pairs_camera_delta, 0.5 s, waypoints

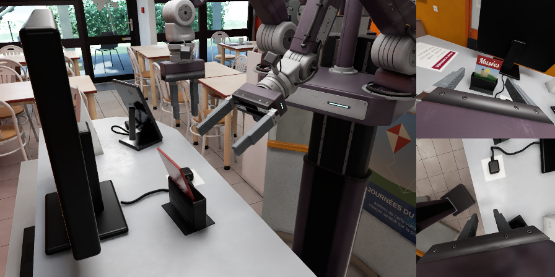R -63 -71 896, 4 94 35, -91 18 -38, 43. L 24 -2 654, -71 64 -29, -59 -32 74, 110. Camera 434, -1 -91 -42

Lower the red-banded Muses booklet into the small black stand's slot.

R: position x=+0 y=+0 z=-1 rotation rx=+0.3 ry=+0.2 rz=+0.1 grip=-1 | L: position x=+6 y=-8 z=-2 rotation rx=+0.0 ry=-0.3 rz=+0.3
